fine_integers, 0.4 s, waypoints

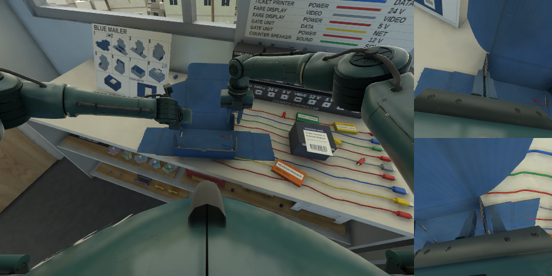R 579 -104 807, -6 0 -100, -6 -100 1, 30. L 576 104 810, 64 -3 -77, -6 -100 -1, 2. Base. Head 0 50. Camera 106 0 1258, 64 0 -77, 0 -100 0
57915,-10425,80694,31332,-873,-999,3031,57589,10357,81040,29453,-908,10629,209,0,0,0,-1,8716

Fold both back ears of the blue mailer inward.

57875,-10481,80588,31334,-878,-1005,0,57626,10358,81015,29411,-879,10735,0,0,6,1,-7,8712
